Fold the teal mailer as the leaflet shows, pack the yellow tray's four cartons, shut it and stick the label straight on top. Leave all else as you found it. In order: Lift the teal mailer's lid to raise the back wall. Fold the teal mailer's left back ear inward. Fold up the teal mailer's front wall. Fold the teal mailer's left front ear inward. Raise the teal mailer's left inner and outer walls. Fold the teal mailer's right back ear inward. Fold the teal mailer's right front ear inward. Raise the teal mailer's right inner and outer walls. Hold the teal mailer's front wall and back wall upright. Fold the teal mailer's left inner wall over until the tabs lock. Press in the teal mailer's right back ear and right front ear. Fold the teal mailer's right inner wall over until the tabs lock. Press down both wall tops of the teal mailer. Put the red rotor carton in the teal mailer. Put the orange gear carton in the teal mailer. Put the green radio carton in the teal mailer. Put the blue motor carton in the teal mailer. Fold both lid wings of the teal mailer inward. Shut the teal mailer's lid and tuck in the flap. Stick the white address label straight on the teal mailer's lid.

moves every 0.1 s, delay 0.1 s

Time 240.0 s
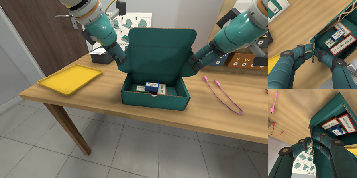C538 R547529322483582555417519447000t500490646i512507647m488507647e614457248 L487528333531581549560523423000t500510646i512493647m488493647e398461292 E512538

R496501499497512512500t500519489i500486493m500484492e502504499 L505501497491485490500t500482490i500514493m500515492
R496501498496514513500t500518490 L505501497490483489500t500482490m500516492
R496501498497514513500t500518490m500484492 L505501497490483488500m500515493
R495501498498515514500t500518491i500486494 L505501497491484487500e497506498
R495502497499515515500 L505502497492485486500
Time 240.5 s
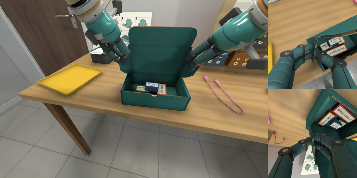C538 R545529321479580556405497468000t500492645i512506646m488506647e615461247 L490528331534583544582497442000t500509645i512494646m488494647e397465292 E512538

R494503497501516516500 L505502497492485485500
R494504497503515516500 L505503497493486485500
R494505495504514514500 L505504497495487486500
R495510492509511509500 L503507495500491489500i500511495
R495516487516506502500 L500513492505498493500
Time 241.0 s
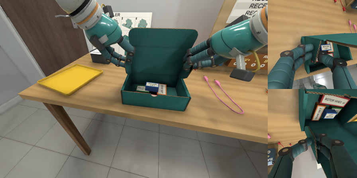C538 R542531319475571566404472494000t500492645i512506647m488507647e618474242 L492530330544578545589469467000t500510645i512495645m488493647e394473289 E512538

R495520484521503497500 L499516491509502496500
R495521483523503496500 L498517490510503498500i500509497m500517492
R496517487518502497500 L499514492507503498500
R498509493 L500507496503502499500
R499504498502500499500
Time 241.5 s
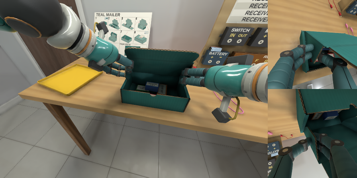C538 R540538313481546587403477491000t500492645i512506647m488507647e617496232 L491537325549568555586470460000t500510645i512495645m488493647e390482284 E512538

hold
R499503500
hold
R499502500t500509496i500492496m500491496
R500502499t500499500i500499500m500499500
R500501499t500498500i500502500m500501500 Li500508498m500517491
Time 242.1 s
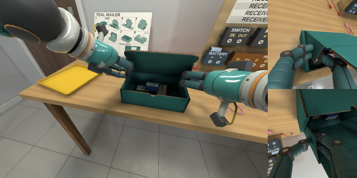C538 R540538313482545588403478492000t500492645i512507647m488507647e617496232 L491537325549567555586470460000t500510645i512495645m488493647e390482284 E512538

R500501498t500497500i500503500m500503500
Rt500497500i500504500m500504500
R500501499t500492500i500509500m500509499
R500500499t500486500i500512500m500512499
hold
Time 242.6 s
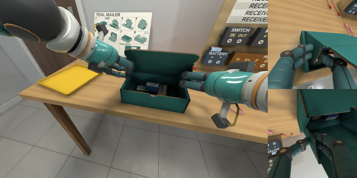C538 R540538312482545587403478491011t500485645i512513647m488513647e617496232 L492536325549567555586470459000t500510645i512496645m488493647e390482284 E512538

Rt500495501m500506500
Lt500480489i500507498m500518491
Rt500502500
R501497496t500494500i500508500m500507500
R503492487
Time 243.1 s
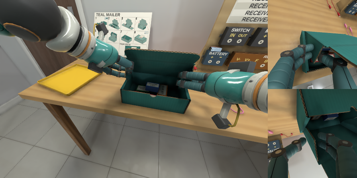C538 R540538311482545587403478491026t500477646i512521647m488521647e618496231 L492536325549567555586470459000t500510645i512496645m488493647e390482284 E512538

R504489479e510491489
R505488475e511490487 Li500506499
R515490479498499502500e517481480
R533496487494498505500e525465470
R540499499489496509500e524451471
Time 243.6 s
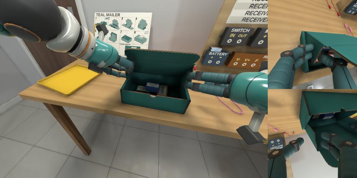C538 R546533301480547586403476491040t500471646i512528647m488528647e626486221 L492536325550567555586470459000t500510645i512496645m488493647e390482284 E512538

R533500510484494512500
R523497517483494513500
R515497517485494512500
R511498515488495510500
R509499514489496509500
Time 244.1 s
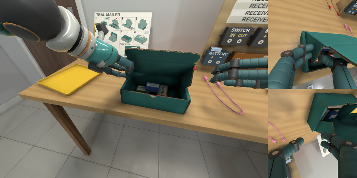C538 R559533306461562568412454491040t500471646i512528647m488528647e630463220 L492536325550567555586470459000t500510645i512496645m488493647e390482284 E512538

R505499511490496508500 Li500505499m500518490
R501499510492497506500
R497500508494498505500
R498500508494498504500
R499501508494498504500
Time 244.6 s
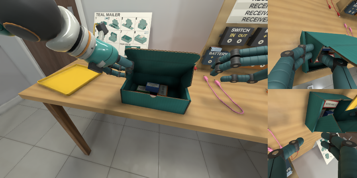C538 R560533311449565556419441494040t500471646i512528647m488528647e622444234 L492536325550567555586470459000t500510645i512496645m488493647e390482284 E512538

R502499509494499504500e469465532
R502500508494498504500 Lt500479489i500504500
R500500511493497505500e472483527
R495502516488496508500e472497530
R491502522484494511500e473508531
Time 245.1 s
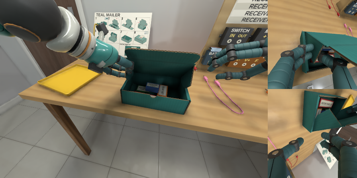C538 R560532317440566546425433499040t500471646i512528647m488528647e606433250 L492536325550567555586470459000t500510645i512496645m488493647e390482284 E512538

R486502523484494512500e475518530
R482506521484495512500e479527528
R477504519487496510500e484528521
R474506515490497507500e488528515
R480502510494498505500e493518508
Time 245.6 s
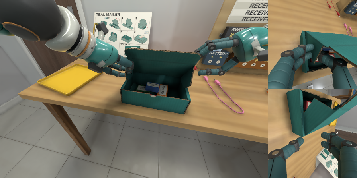C538 R550534327424562521439421512040t500471646i512528647m488528647e596446263 L492536325550567555586470459000t500510645i512496646m488493647e390482284 E512538

R492501504
hold
hold
hold
hold
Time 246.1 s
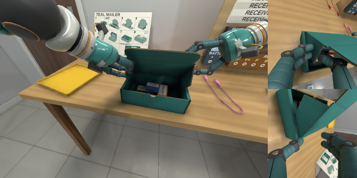C538 R547534329422560518442420514040t500471646i512528647m488528647e595448264 L492536325550567555586470459000t500510645i512496646m488493647e390482284 E512538

R500501500
hold
R501501501 Lt500479488i500503500m500519490
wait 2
R494505498500501500500
R489509496500502500500e505506497
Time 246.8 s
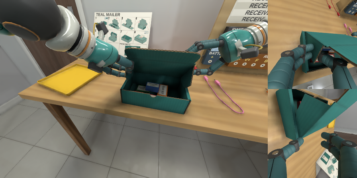C538 R547535329422560519442420514040t500471646i512528647m488528647e595448264 L492536325550567555586470459000t500510645i512496646m488493647e390482284 E512538

R491511496e507509497
R497510499e505510498
R500512499e503512500 L499503500
R500509501e502510499
R500508500e501507500
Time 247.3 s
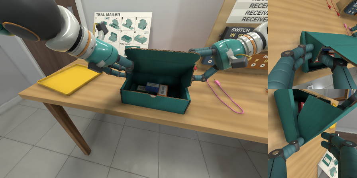C538 R544541328422560520442420515037t500474645i512528647m488528647e597454263 L492536325550567555586470459000t500510645i512495646m488493647e390482284 E512538

Re500504500
R499504500t500494501
hold
Rt500491502 Lt500483491i500502500m500514493
R499504500t500490502 L499502500t500494498i500501500m500505498
R499506500t500489502e502506499 Lt500501500i500499500m500499500
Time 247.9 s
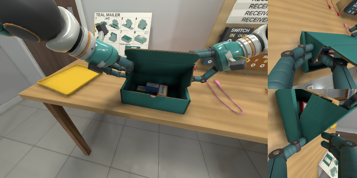C538 R544541328422560520442420515035t500476644i512529647m488528647e597454263 L492536325550567555586470459000t500510645i512495646m488493647e390482284 E512538

Rt500488502e503506499 L499501500t500502500i500498500m500498500
Rt500487503 L499500500t500503499i500496500m500497499
Rt500485503 L499499500t500504499i500495500m500496499
Rt500484503 L499499500t500512499i500485500m500487499
Rt500483503i500499499 Lt500509500i500487501m500488500
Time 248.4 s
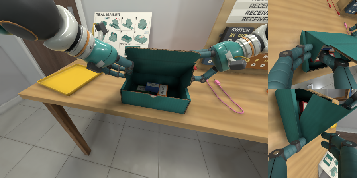C538 R544541328422560520442420515035t500476644i512529647m488528647e598455263 L491536324550568554586469460007t500515645i512491646m488489646e389482284 E512538

Rt500482503 Lm500491501
Rt500481503
Rt500481504 Lm500499500
Rt500480504
Rt500480503i500499500 L500500501
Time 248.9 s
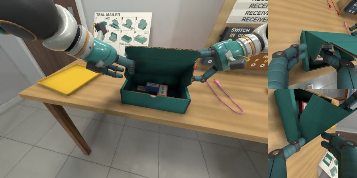C538 R544541328422560520442420515037t500474644i512528646m488528647e598455263 L491536324549568554586469460026t500523645i512480647m488478647e389482284 E512538

Rt500479503 L500500502
hold
Rt500478502 L500500502
Ri500499500
Rt500477502
Ri500499500
hold
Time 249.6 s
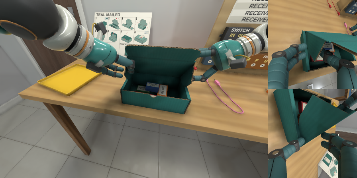C538 R544540328422560520442420515038t500473645i512528646m488528647e598454263 L491536325549568554586469460026t500523645i512479647m488479646e389481284 E512538

L498496498t500509500i500491500m500491500
L493489493t500517500i500482500m500483500
L488483488t500524500i500475500m500476500
L485480485t500527500i500472500m500473500e484480491
L480479489t500526500i500471500m500472500e481475488
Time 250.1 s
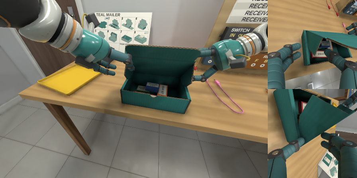C538 R544540328422560520442420515038t500473645i512528646m488528647e598454263 L487531321550568554586469460063t500541646i512461647m488461647e386478282 E512538

L474480498t500528499i500471499m500476500e476471483
L476480505500503502500t500521500i500479499m500481500
L485477508500508505500i500487499m500486499
L497475510501513508500t500506500
L507474512501517511500
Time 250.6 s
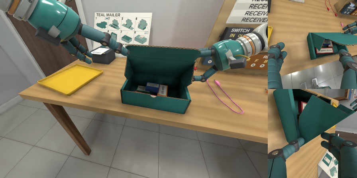C538 R544540328422560520442420515038t500472645i512528646m488528647e598455263 L477519320550570551584474453126t500574646i512426646m488428647e376463275 E512538

L511473513501519513500
L513473512501520513500
Rt500479502i500500501 L514475511502519513500
L516477511502520513500
L522482510501520513500
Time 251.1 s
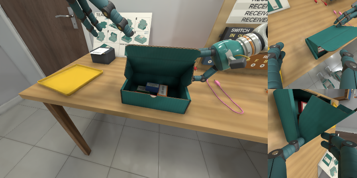C538 R544540328422560520442420515038t500472645i512528647m488528647e598455263 L484503327547581535564496423126t500576646i512426646m488426646e386448283 E512538

L530489509501520513500e537490524
Ri500500499 L536495508502520513500
L537497508502519513500
L536498508502519513500
L536497509502519513500
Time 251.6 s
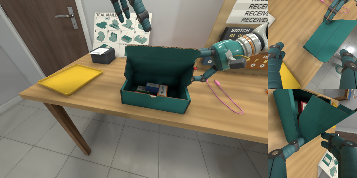C538 R544541328422560520442420515039t500472645i512528646m488528647e598455263 L501500330536591522531511405126t500576646i512426646m488426646e409445295 E512538

L537500507502518511500
Rt500480501 L537506503502514509500
L535512501502511507500
L531514500501509506500
Rt500480502 L523515500501505504500
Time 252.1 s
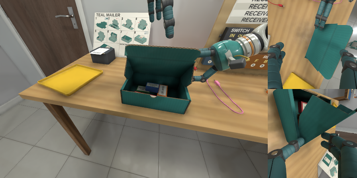C538 R543541328422560520442420515039t500472644i512528646m488528647e598455263 L519503331526595517505516401126t500576646i512426646m488426646e430445300 E512538

L513516500500502501500
Rt500494502i500499500m500498500 L505513500
Rt500501501i500496500m500495499 L501507501
Rt500505500i500494499m500493498
Rt500502500i500494499m500496499
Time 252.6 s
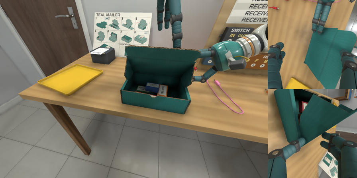C538 R544541328422560520442420515033t500477644i512530647m488524646e598455263 L524508331524596516501516401126t500576646i512426646m488426646e438449301 E512538

Rt500498501i500495499m500499500
Rt500495501i500496499m500502500 L500500500
Rt500494502i500497500m500503501 L499506494
R499506498t500493502i500498500 L496515484
Rt500496502i500496500m500500501e502505499 L494524478e491504501
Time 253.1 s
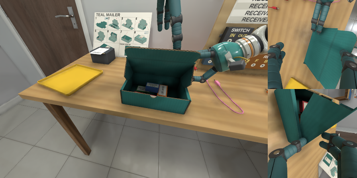C538 R544542328422560520442420515031t500478643i512528646m488525646e598456263 L523511328524596516501516401126t500575646i512426646m488426646e436449301 E512538

Rt500492502i500501500m500503500 L494528478499500501500
Rt500490502i500501500m500503500 L494529481
Rt500487503 L496525486499500500500
Rt500485503 L498514494t500501499
Rt500484503 L500504499
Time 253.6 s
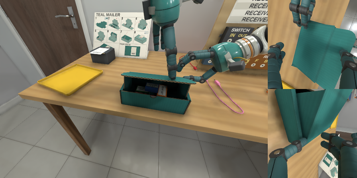C538 R544542328422560520442420514032t500479643i512528646m488528646e599456263 L521523319524596515502515401126t500575646i512426646m488426646e434453301 E512538

Rt500483503
Rt500482503
R500501500500500500500t500481504
Rt500480504 L500500501
R501503500t500481503
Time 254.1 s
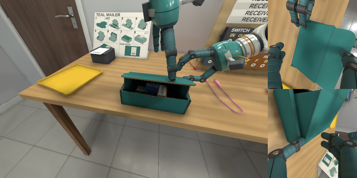C538 R543540328422559520442419514038t500473645i512528646m488528646e599455263 L521523319524596515501515401126t500575645i512426646m488426646e434453301 E512538

R502505500
Rt500483502
Rt500483502
R503508500 L500507498499500500500
R504513499499500499500t500483502 L499526492497500500500
R505517498t500482502 L498541488496500500500
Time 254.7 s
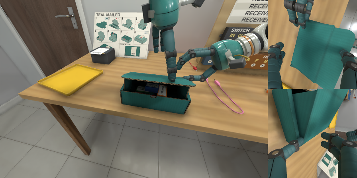C538 R543541329422559520442420514037t500473645i512528646m488528646e599456263 L520527318524596513502513401126t500575645i512426646m488426646e434456302 E512538

R504516498 L498540491496500500500t500501500
R503513498499500499500t500476503 L500533496
Rt500473503 L500528499502500500500
Rt500472503 L500522499503500500500
Rt500471503 L501512500
